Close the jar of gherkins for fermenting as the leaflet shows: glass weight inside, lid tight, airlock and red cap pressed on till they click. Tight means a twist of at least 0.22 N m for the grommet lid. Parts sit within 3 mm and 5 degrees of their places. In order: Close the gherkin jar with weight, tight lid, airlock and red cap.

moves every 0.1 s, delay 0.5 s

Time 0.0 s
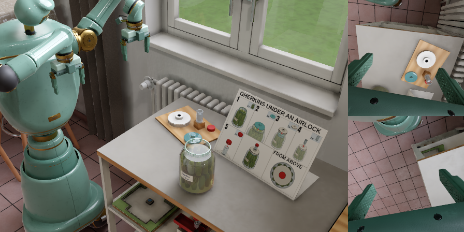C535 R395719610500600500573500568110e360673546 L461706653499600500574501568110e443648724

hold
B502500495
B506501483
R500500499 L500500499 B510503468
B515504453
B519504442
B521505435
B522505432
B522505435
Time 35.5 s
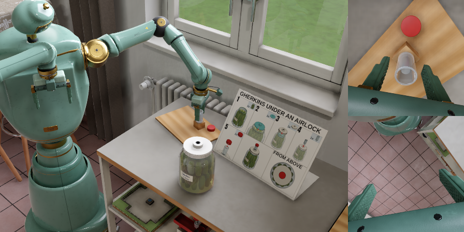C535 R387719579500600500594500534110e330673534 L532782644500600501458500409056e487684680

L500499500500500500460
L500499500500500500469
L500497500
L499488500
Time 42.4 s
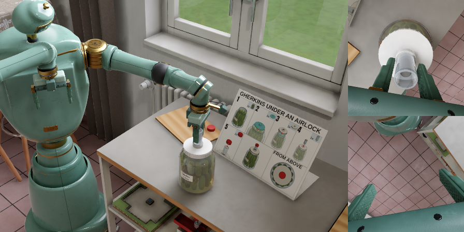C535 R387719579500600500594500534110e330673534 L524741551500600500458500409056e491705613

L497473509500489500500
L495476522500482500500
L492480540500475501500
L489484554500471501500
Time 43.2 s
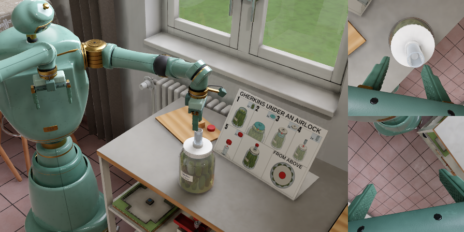C535 R387720578500600500594500534110e330673534 L523728558501600500478500403056e493698618

L503502554500468502500
L508506552500468501500
L514510549501469501500
L518515545501469501500
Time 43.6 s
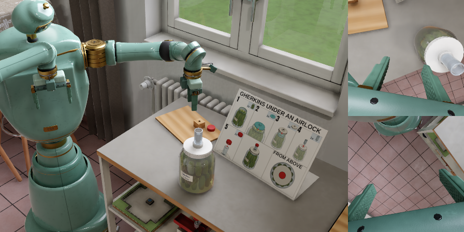C535 R387719579500600500594500534110e330673534 L519723587501600500530499404056e497695651

L521520541501469501500
L523525537500469501503
L524531534500469500500e491505518
L523535529500469499500e494506512
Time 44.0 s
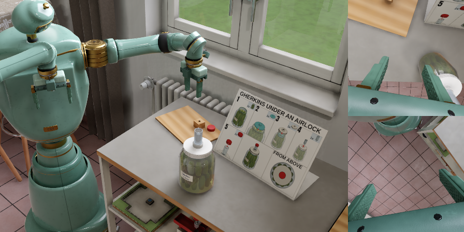C535 R387719579500600500594500534110e330673534 L523725609500600499570499429059e493696671

L521539524500469500500e496504507
L518543520500469500500e498503504
L516545516501469499500e500505501
L513547513500469499500
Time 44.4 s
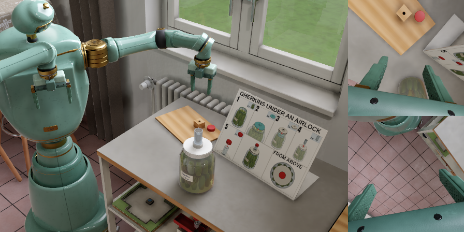C535 R387719579500600500594500534110e330673534 L532734624499600500593501464062e489696679

L510549510500470499500
L507549507500472499500
L504548503500474499500
L502541502500482499500
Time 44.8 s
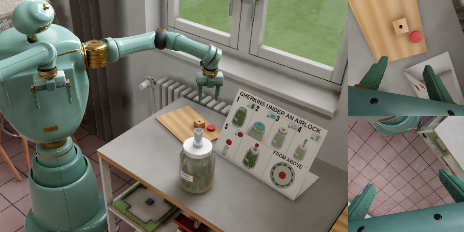C535 R387719579500600500594500534110e330672534 L542755635499600500598501517062e487699682

L501529501499492499500
L500517499
L500507499
hold
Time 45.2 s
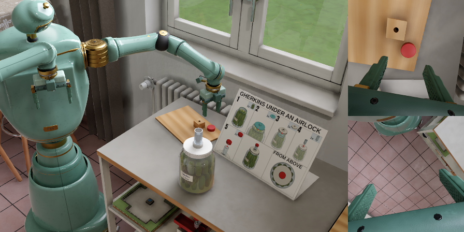C535 R387720579500600500594500534110e330672534 L546777638499600500582500558062e490699678

hold
L499499500
L500502500
L501508500
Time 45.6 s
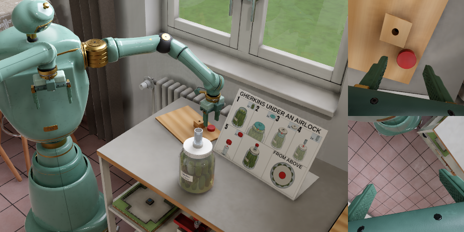C535 R387719579500600500594500534110e330672534 L546786638500600500577500563062e491700675

L502513500
L501515500
L500515500
L500512500
L500507500
hold
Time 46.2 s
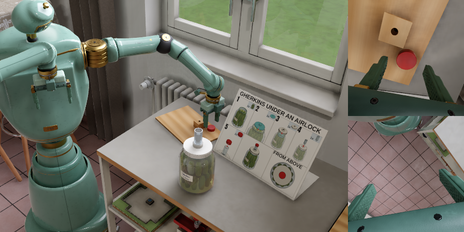C535 R387719579500600500594500534110e330672534 L546789638500600500577500563062e492700673

L500500500
hold
hold
hold
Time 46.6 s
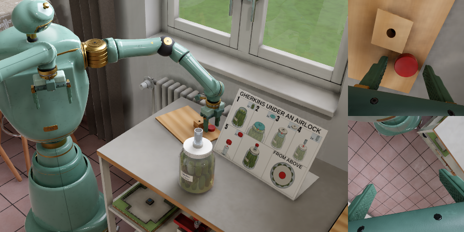C535 R387719579500600500594500534110e330672534 L547795638500600500577500563062e493701669

L499499500500500500460
L499499500500500500460
L500499500500500500460
L500500501500500500490
L500498501500500500490
L499486500500500500490
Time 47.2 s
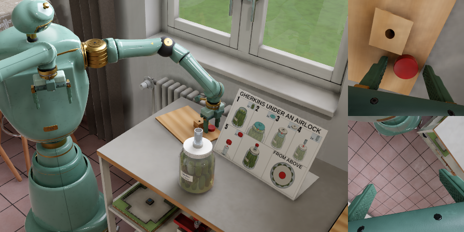C535 R387719579500600500594500534110e330672534 L547795638500600500577500563062e493701669

L499472500
L499460501
L499452500e491497520
L499449499e492499516
L498449498e495499510
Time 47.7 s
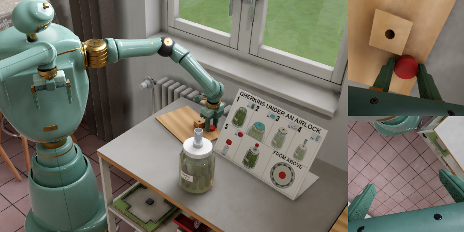C535 R387720579500600500594500534110e330672534 L547795638500600500577500563038e493701669

L497450493
L496451486
L494455479
L493458472
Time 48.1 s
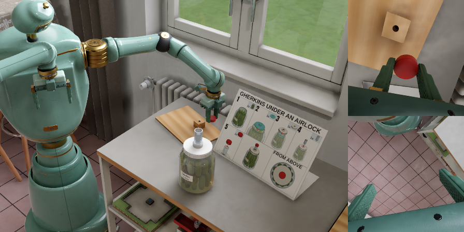C535 R387720579500600500594500534110e330673534 L547776638501600499578500563038e489699680

L492462466
L491468461
L489473457
L489476455
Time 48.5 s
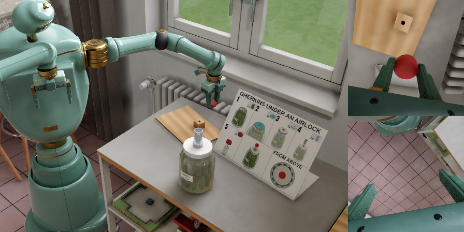C535 R387719579500600500594500534110e330673534 L546754634501600499577500563038e489697680

L488480453500500501500
L488484452
L488488451
L488490451e506494460
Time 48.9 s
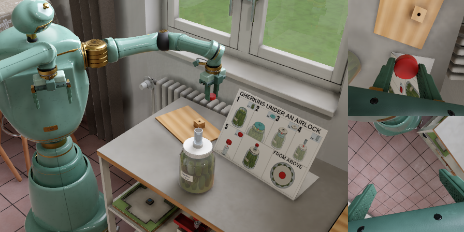C535 R387719579500600500594500534110e330673534 L542740621501600500577500563038e492696673

L488492451e503491460
L488494451
L488497450
L488499450
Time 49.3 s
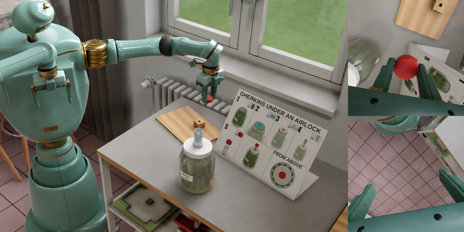C535 R387719579500600500594500534110e330673534 L537731600500600500577500563038e496696658

L488501452
L489503455
L491505465
L494505477
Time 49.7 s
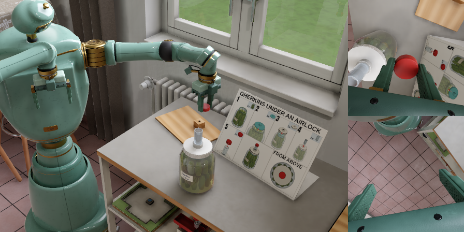C535 R387719579500600500594500534110e330672534 L531728579499600500577500563038e497693639

L498503490
hold
hold
hold
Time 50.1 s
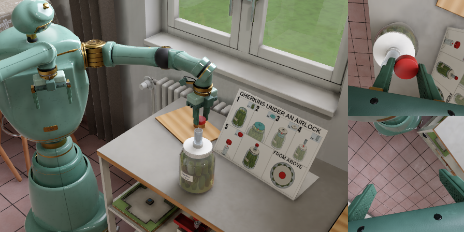C535 R387720579500600500594500534110e330673534 L525728555499600500577501563038e492691616

L499502500
L499504501
L500505501
L500505501
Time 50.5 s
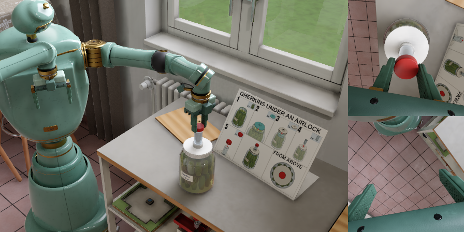C535 R387719579500600500594500534110e330673534 L524730551500600500577500563038e491691614

hold
L500501501
hold
hold
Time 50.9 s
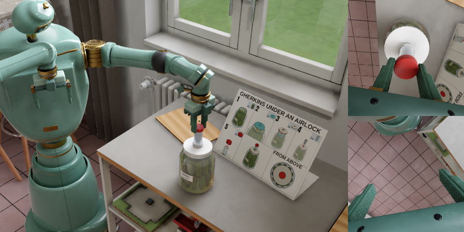C535 R387720579500600500594500534110e330673534 L524731551500600500577500563038e491692614

L499499500
L499501500
L500504500
L500505501
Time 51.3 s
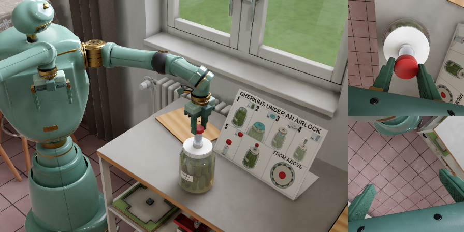C535 R387720579500600500594500534110e330673534 L524732551500600500577500563038e491693615

L499505500
L499506500
L500508500
L500510500
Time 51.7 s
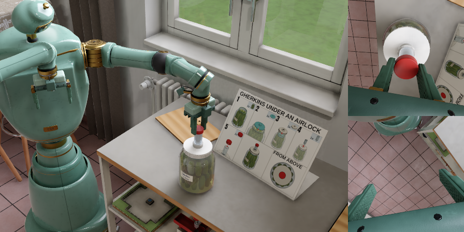C535 R387719579500600500594500534110e330673534 L524733551500600500577500563038e491693615

L501500500500500500500
L500500500
hold
hold
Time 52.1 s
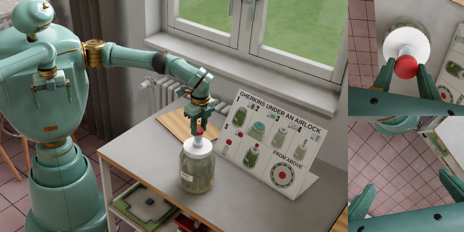C535 R387719579500600500594500534110e330673534 L524734551500600499577500563038e492694615

hold
hold
hold
L499499500501500500500
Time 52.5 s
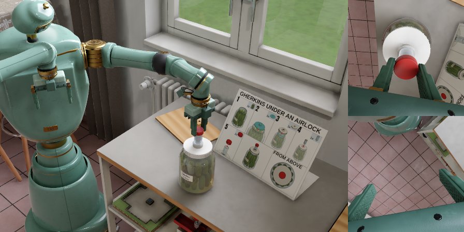C535 R387719579500600500594500534110e330673534 L524734551500600499577500563038e492694615

L499498501
hold
hold
L500498500500500500524
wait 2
L499499501
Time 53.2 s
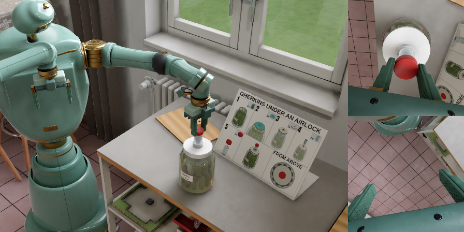C535 R387720579500600500594500534110e330673534 L524734551500600500577500563038e492694615

L499498501
L500492501
L499484501
L495480504
